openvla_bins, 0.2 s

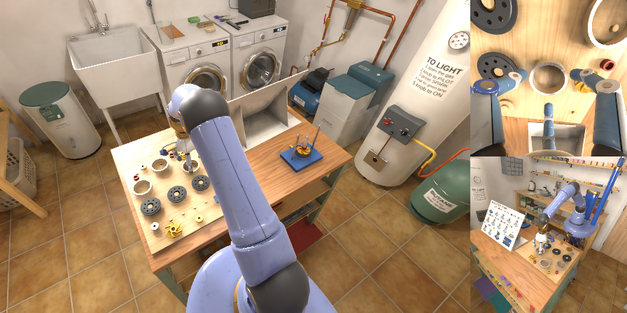R -180 19 918, -1 66 75, -19 -74 65, 78, tips 0 -47 147, 40 23 147, -41 23 146. Base. Head -29 49. Camera 754, 0 -66 -75

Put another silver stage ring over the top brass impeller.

128 129 129 127 128 128 140 128 128 128 128 128 128 128 128 128 128 128 128 128 128
